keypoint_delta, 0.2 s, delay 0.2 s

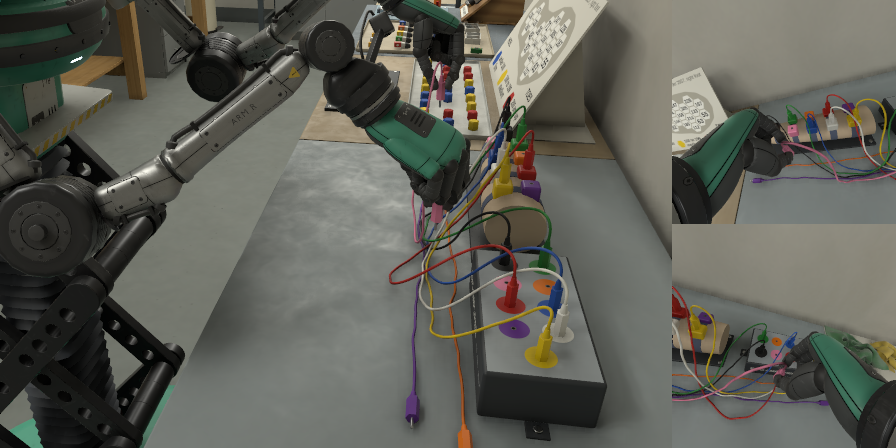R 121 351 680, 15 96 23, 90 -4 -44, 0, tips 16 38 124, 17 59 125, 7 45 63, -10 43 56, -22 41 51. L 165 308 996, 8 96 -27, -98 3 -17, 0, tips 14 -38 124, 17 -58 125, 7 -45 63, -10 -43 56, -22 -42 51. Base. Camera 508, 1 49 87, 100 -1 0

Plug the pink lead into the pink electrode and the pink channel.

R499501500500499499500499499t504528486i505472486m500500501r500500500l500500500 L499500500503500501503499501t504489496i501512496m500499499r500500500l501501500 B500500500
